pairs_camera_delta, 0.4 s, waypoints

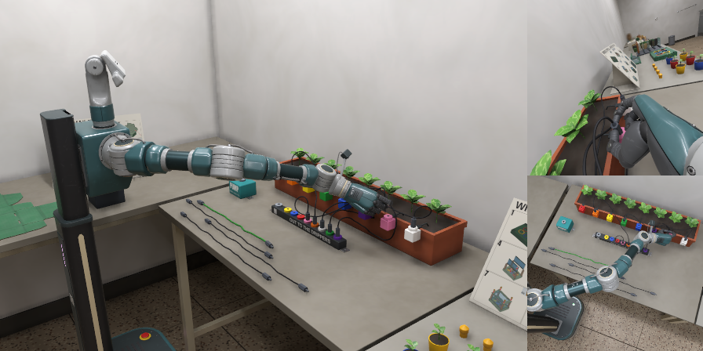R 391 94 1657, 79 38 48, 41 25 -88, 2, tips 17 35 106, 22 57 109, 7 46 61, -10 44 54, -23 43 50. Base. Camera 836, -4 -93 -35

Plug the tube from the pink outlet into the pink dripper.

position x=+0 y=+0 z=+0 grip=-2 thumb thumb_x=+2 thumb_y=+12 thumb_z=-6 index index_x=-1 index_y=-14 index_z=-8 middle middle_x=+0 middle_y=+0 middle_z=+0 ring ring_x=+0 ring_y=+0 ring_z=+0 little little_x=+1 little_y=-1 little_z=+0 | base forward=+0 left=+0 turn_left=+0.0
